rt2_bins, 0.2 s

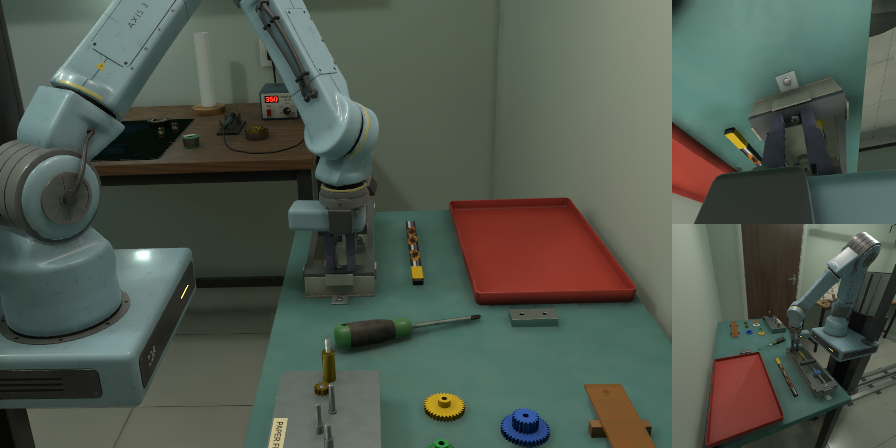R 435 106 53, 0 0 -100, -99 12 0, 18. Base. Camera 481 -853 498, -6 93 -37, 100 4 -5

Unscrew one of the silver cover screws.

0 126 125 128 128 128 38 192 128 128 128
